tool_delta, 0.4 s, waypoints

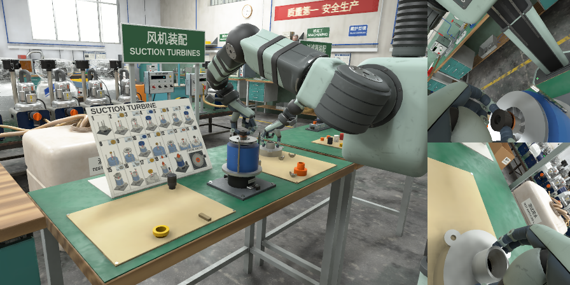R 265 373 1378, 0 100 1, -95 0 30, 49, tips 13 8 105, 20 70 105, 5 70 105, -8 33 55. L 101 242 1006, -1 100 0, -95 -1 31, 11, tips 14 -23 91, 14 -55 91, 6 -38 53, -9 -36 47. Base. Camera 416, 0 26 97, 100 -1 0

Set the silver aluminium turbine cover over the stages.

R500500500500500500501t500500500i500500500m500501500r500500500 L501499500501501599489t501488494i502512494m500500500r500500500 B500500500
